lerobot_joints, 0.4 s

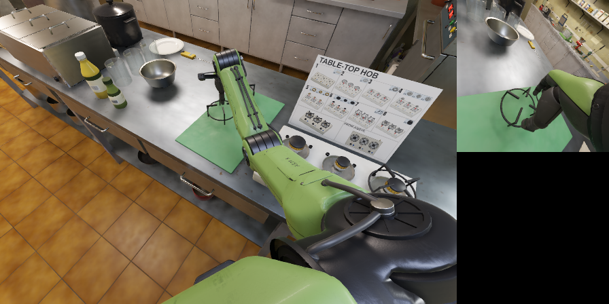R joints 48 11 65 -78 10, 711 -287 163, -1 -3 -100, 96 -28 0, 41, tips 15 8 124, 15 85 126, 6 44 74, -10 40 66. Torso joints 807. Base. Head -26 54. Camera 115 -32 672, 52 -25 -81, -44 -90 0
{"j1.pos": 48.4, "j2.pos": 11.5, "j3.pos": 65.0, "j4.pos": -77.7, "j5.pos": 9.5, "grip.pos": 43, "thumb_x.pos": 14.8, "thumb_y.pos": 8.1, "thumb_z.pos": 124.4, "index_x.pos": 14.5, "index_y.pos": 85.0, "index_z.pos": 125.5, "middle_x.pos": 6.3, "middle_y.pos": 43.9, "middle_z.pos": 74.4, "ring_x.pos": -10.0, "ring_y.pos": 40.4, "ring_z.pos": 66.0, "t1.pos": 806.9, "forward.pos": 0.0, "left.pos": 0.0, "turn_left.pos": 0.0, "pan.pos": -25.9, "tilt.pos": 54.5}

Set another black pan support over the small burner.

{"j1.pos": 46.3, "j2.pos": 11.8, "j3.pos": 58.7, "j4.pos": -69.5, "j5.pos": 8.9, "grip.pos": 43, "thumb_x.pos": 14.9, "thumb_y.pos": 8.5, "thumb_z.pos": 124.4, "index_x.pos": 14.6, "index_y.pos": 85.2, "index_z.pos": 125.5, "middle_x.pos": 6.3, "middle_y.pos": 43.6, "middle_z.pos": 74.0, "ring_x.pos": -10.0, "ring_y.pos": 40.6, "ring_z.pos": 65.3, "t1.pos": 807.0, "forward.pos": 0.0, "left.pos": 0.0, "turn_left.pos": 0.0, "pan.pos": -25.8, "tilt.pos": 54.5}
